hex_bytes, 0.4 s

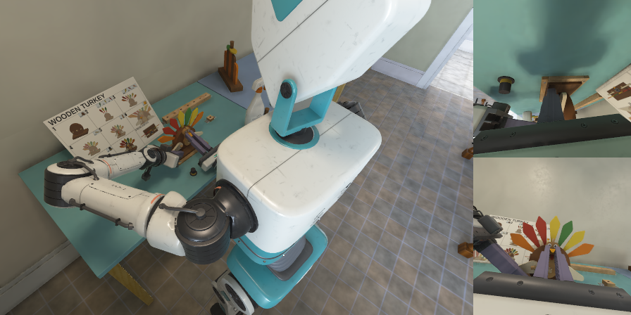R -149 711 734, -74 -26 61, 64 0 77, 13. L -191 787 690, 29 66 69, -91 -2 41, 0. Base. Camera 820, 6 75 66, 100 -7 0

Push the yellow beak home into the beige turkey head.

80380B7FA800800800C7B7F57FE80A800800800FFF800800800
